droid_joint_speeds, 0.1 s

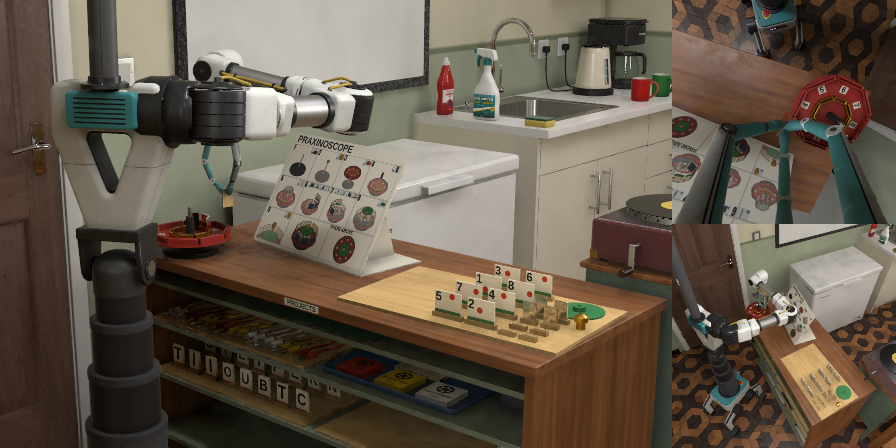R joints 85 30 -77 113 88 -101 34, 525 -39 992, -1 0 -100, 66 75 -1, 0, tips 0 -8 199, 4 4 199, -5 3 199. Torso joints 364. Base. Camera -1827 -902 1543, 94 24 -25, 24 -97 0

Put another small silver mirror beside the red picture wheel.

[-0.09, -0.41, -0.23, -0.40, -0.22, 0.19, -0.23, 0.97, 0.000, 0.000, 0.000, 0.012, -0.010, 0.004, 0.000, 0.000, 0.000, 0.004, 0.000, 0.000, 0.00]
